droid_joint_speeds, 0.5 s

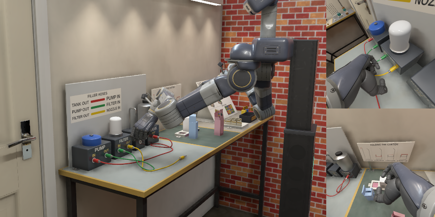R joints 82 44 -37 94 73 -92 13, 444 -418 229, 19 62 -76, 96 -29 0, 19, tips 17 23 106, 17 71 108, 6 43 74, -10 40 66, -21 39 60. L joints 13 61 -78 75 26 -100 133, 577 84 80, 25 -21 -95, -30 -94 12, 19, tips 17 -23 107, 17 -71 108, 6 -44 74, -10 -41 64, -22 -39 58. Torso joints 629. Base. Camera -215 1529 534, 41 -89 -18, -91 -42 1

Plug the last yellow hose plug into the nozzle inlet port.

[0.00, 0.00, 0.00, 0.00, 0.00, 0.00, 0.00, 0.80, 0.000, 0.000, 0.000, 0.000, 0.000, 0.000, 0.000, 0.000, 0.000, 0.000, 0.000, 0.000, 0.000, 0.000, 0.000, 0.40, -0.05, -0.34, 0.68, -0.07, 0.15, -0.33, 0.80, 0.000, 0.000, 0.000, 0.000, 0.000, 0.000, 0.000, 0.000, 0.000, 0.000, 0.003, 0.003, 0.001, 0.001, 0.002, -0.002, 0.000, 0.000, 0.000]
